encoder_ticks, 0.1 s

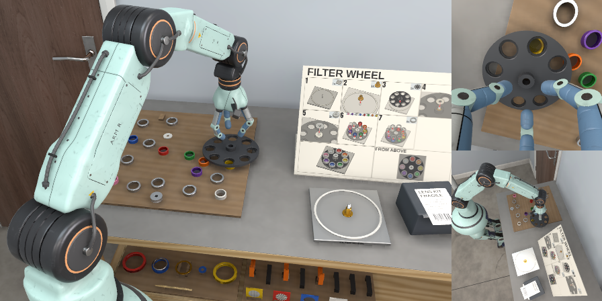R joints 27 39 78 4 57 -102, 516 -264 92, -1 0 -100, 28 96 0, 43, tips 0 -30 146, 26 15 147, -26 15 147. Torso joints 281. Base. Camera -483 -313 829, 78 5 -63, 5 -100 -2
2352,2488,2935,2094,2697,885,43,0,-30,146,26,15,147,-26,15,147,281,0,0,2048

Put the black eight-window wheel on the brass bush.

2349,2503,2916,2090,2713,896,45,0,-31,146,27,16,147,-27,16,147,281,0,0,2048
